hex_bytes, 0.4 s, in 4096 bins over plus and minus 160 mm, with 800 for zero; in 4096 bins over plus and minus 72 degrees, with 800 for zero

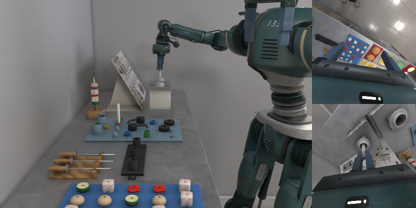R 19 257 1602, -11 99 5, -42 0 -91, 11. L 234 47 684, 0 100 0, 28 0 -96, 110. Base. Camera 1341, 0 27 96, 100 0 0

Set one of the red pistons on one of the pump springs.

808802848800800800ED4800800800800800800000800800800
